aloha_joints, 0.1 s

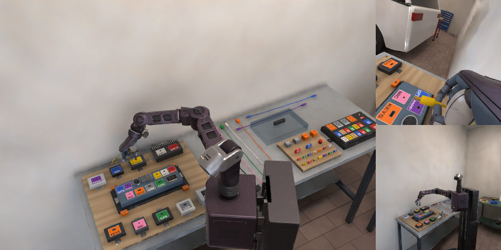R joints 89 74 -94 79 125 -59 -27, 497 -353 170, -16 30 -94, 89 46 0, 0, tips 14 31 89, 16 44 91, 5 38 53, -9 35 47, -18 35 43. Torso joints 687. Base. Camera 52 685 1311, 12 -75 -65, -99 -11 -6
[1.550, 1.293, -1.634, 1.372, 2.178, -1.037, -0.470, 0.00, 0.014, 0.031, 0.089, 0.016, 0.044, 0.091, 0.005, 0.038, 0.053, -0.009, 0.035, 0.047, -0.018, 0.035, 0.043, 0.687, 0.000, 0.000, 0.000]

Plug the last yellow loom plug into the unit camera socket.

[1.550, 1.289, -1.634, 1.371, 2.177, -1.036, -0.468, 0.00, 0.016, 0.041, 0.084, 0.018, 0.034, 0.084, 0.005, 0.037, 0.054, -0.009, 0.035, 0.047, -0.018, 0.034, 0.043, 0.687, -0.042, 0.009, -0.089]
